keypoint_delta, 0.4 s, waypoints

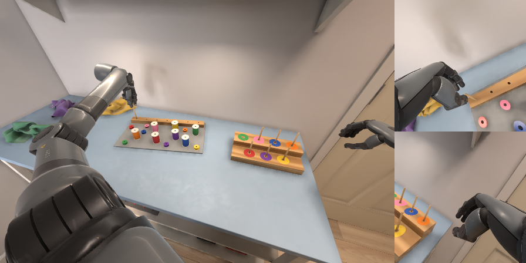R 526 368 396, -18 87 47, 7 -46 88, 23, tips 17 27 123, 25 66 125, 6 66 125, -14 67 121. L -348 415 733, 0 100 -1, 0 -1 -100, 20, tips 17 -28 123, 25 -65 125, 6 -65 125, -13 -40 67. Base. Head 41 40. Camera 548, 0 64 77, 100 0 0

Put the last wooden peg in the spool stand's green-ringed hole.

R500500500500502496500498504t500500500i500500500m500500500r499500500 L504537493500501495500501504t500500500i500500500m500500500r500500500 B500500500 E500500
